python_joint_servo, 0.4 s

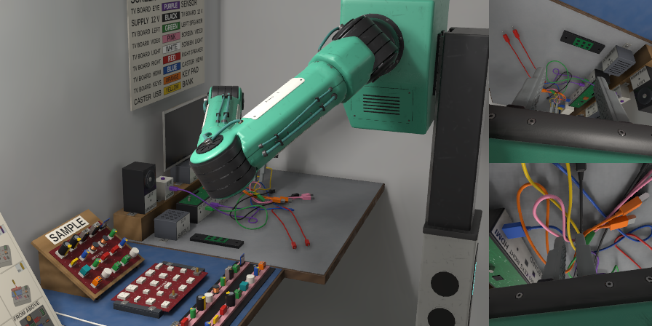R joints 42 58 -70 82 84 -60 -75, 539 -411 75, -1 26 -97, -100 -2 0, 13. L joints 43 52 -63 131 62 -73 -7, 426 124 280, 14 -42 -90, 97 22 5, 62. Torso joints 849. Base. Camera -227 1705 803, 34 -89 -29, -93 -36 1
right.servo_j([0.729, 1.018, -1.227, 1.424, 1.472, -1.045, -1.306])
right.gripper.move(0.013)
left.servo_j([0.752, 0.900, -1.099, 2.295, 1.079, -1.266, -0.124])
left.gripper.move(0.062)
torso.move(0.849)
base.move(0.000, 0.000, 0.000)

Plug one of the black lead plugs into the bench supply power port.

right.servo_j([0.731, 1.011, -1.227, 1.416, 1.470, -1.045, -1.308])
left.servo_j([0.729, 0.600, -1.196, 2.118, 0.819, -1.354, 0.133])
left.gripper.move(0.045)
